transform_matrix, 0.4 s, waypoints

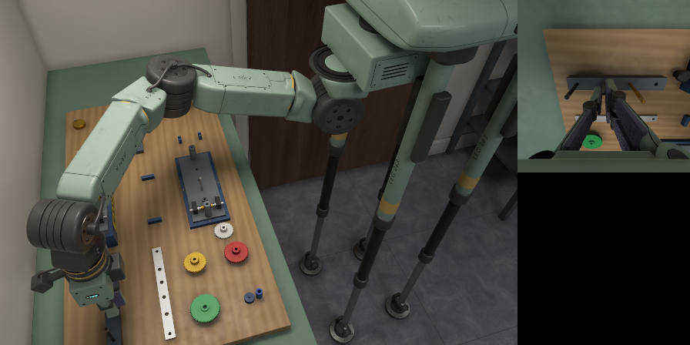R 767 262 70, 0 0 -100, -5 -100 0, 4. Base. Camera 634 658 791, -22 -63 -74, -95 33 1
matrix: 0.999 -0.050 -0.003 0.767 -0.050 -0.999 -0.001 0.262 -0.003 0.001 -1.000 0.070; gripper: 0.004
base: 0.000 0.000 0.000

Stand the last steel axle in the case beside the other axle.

matrix: 0.999 -0.049 -0.002 0.764 -0.049 -0.999 0.000 0.257 -0.002 0.000 -1.000 0.126; gripper: 0.000
